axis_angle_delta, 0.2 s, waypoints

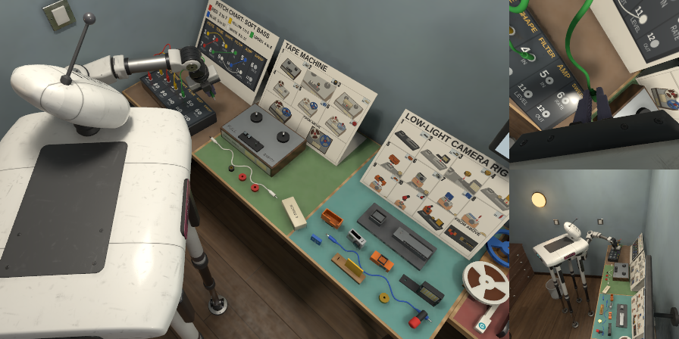R 680 -219 134, 29 -20 -94, 26 -93 27, 10. Base. Camera -401 -349 1129, 58 -2 -82, -5 -100 -1

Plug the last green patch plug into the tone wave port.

position: -1.2 4.4 1.4; rotation: 0.03 -0.69 -0.72 14.5; gripper: 0.0
base: 0.0 0.0 0.0
